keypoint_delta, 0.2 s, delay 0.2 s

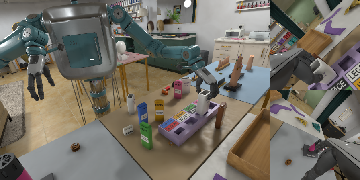R -382 215 500, 0 100 0, 12 0 -99, 96, tips 15 -12 123, 21 106 124, 4 106 125. L 311 367 600, 0 100 0, -60 0 80, 33, tips 15 -23 124, 21 -71 125, 4 -71 126. Base. Camera 1316, -5 45 89, 99 10 0

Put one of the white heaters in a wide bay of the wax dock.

R500500500 L498507502511500487492499511t502482495i500513497m500507498 B500500500
